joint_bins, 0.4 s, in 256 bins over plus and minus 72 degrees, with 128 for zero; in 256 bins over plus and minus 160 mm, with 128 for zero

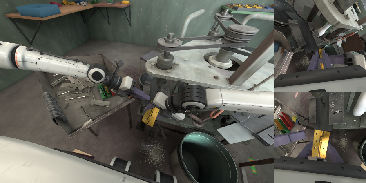R joints 89 30 -104 118 -113 55 -74, 416 10 630, 23 38 -89, -14 -90 -42, 63. L joints 106 52 -125 117 106 -18 40, 459 60 685, 26 -70 -66, -25 -71 66, 16. Torso joints 112. Head 15 48. Camera 146 20 1080, 65 17 -74, 26 -97 0

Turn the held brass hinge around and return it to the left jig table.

129 128 127 128 129 128 123 121 113 120 135 123 98 131 154 33 128 128 128
